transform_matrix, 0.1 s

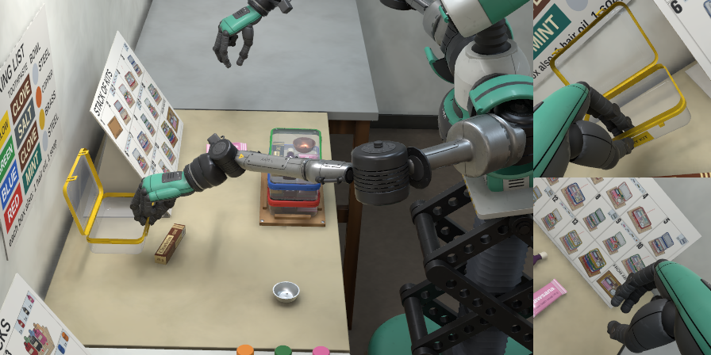R 597 -336 199, 8 3 -100, 94 34 9, 16, tips 15 31 125, 24 63 126, 6 63 125, -10 40 66, -21 39 59. L 754 176 83, 34 2 -94, -94 -6 -34, 0, tips 14 -40 124, 24 -52 126, 6 -54 125, -10 -41 57, -22 -41 52. Base. Camera 525 1580 1075, -1 -84 -54, -100 0 1
right matrix: -0.343 0.936 0.081 0.597 0.939 0.342 0.027 -0.336 -0.003 0.086 -0.996 0.199; gripper: 0.016; thumb: 0.015 0.031 0.125; index: 0.024 0.063 0.126; middle: 0.006 0.063 0.125; ring: -0.010 0.040 0.066; little: -0.021 0.039 0.059
left matrix: 0.058 -0.938 0.343 0.754 -0.998 -0.056 0.016 0.176 0.004 -0.343 -0.939 0.083; gripper: 0.000; thumb: 0.014 -0.040 0.124; index: 0.024 -0.052 0.126; middle: 0.006 -0.054 0.125; ring: -0.010 -0.041 0.057; little: -0.022 -0.041 0.052
base: 0.000 0.000 0.000

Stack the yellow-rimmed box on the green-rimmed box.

right matrix: -0.343 0.936 0.082 0.596 0.940 0.342 0.026 -0.335 -0.004 0.086 -0.996 0.199; thumb: 0.015 0.032 0.125; index: 0.024 0.062 0.126; middle: 0.006 0.062 0.125
left matrix: 0.049 -0.941 0.335 0.714 -0.999 -0.049 0.009 0.196 0.008 -0.335 -0.942 0.109; thumb: 0.017 -0.058 0.116; index: 0.021 -0.041 0.121; middle: 0.005 -0.045 0.120; ring: -0.010 -0.042 0.056; little: -0.022 -0.042 0.050
